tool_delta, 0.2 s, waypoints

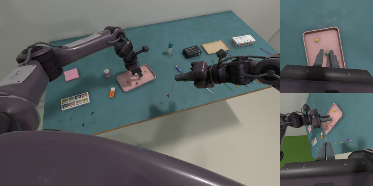R 156 456 345, -69 63 36, 66 75 -5, 3. L 2 633 513, 35 93 8, 24 0 -97, 17. Camera 1475, 0 86 51, 100 0 0

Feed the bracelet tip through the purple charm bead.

R500500500500500500498 L500501500497500506500
